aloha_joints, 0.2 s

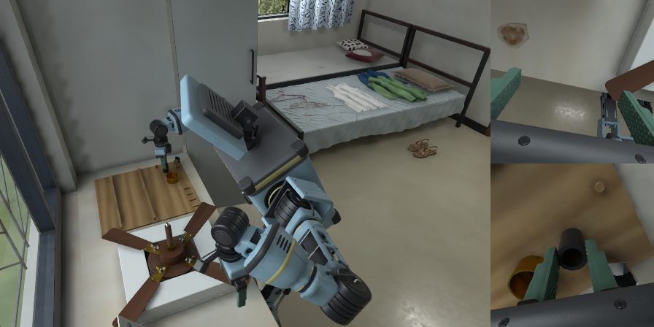R joints 139 103 -119 112 83 -85 -149, 327 -559 60, -1 0 -100, -36 -93 0, 30. L joints 147 83 -86 124 -66 115 -134, 334 399 305, -1 0 -100, 0 -100 0, 110. Torso joints 394. Base. Camera 530 932 1089, -33 -75 -58, -92 40 0
[2.568, 1.449, -1.492, 2.162, -1.157, 2.012, -2.331, 1.00, 2.422, 1.806, -2.071, 1.951, 1.442, -1.477, -2.601, 0.27, 0.394, 0.000, 0.000, 0.000]

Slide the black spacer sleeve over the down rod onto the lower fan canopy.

[2.568, 1.449, -1.493, 2.162, -1.158, 2.012, -2.332, 1.00, 2.430, 1.790, -2.005, 2.029, 1.468, -1.555, -2.511, 0.18, 0.394, 0.000, 0.000, 0.000]
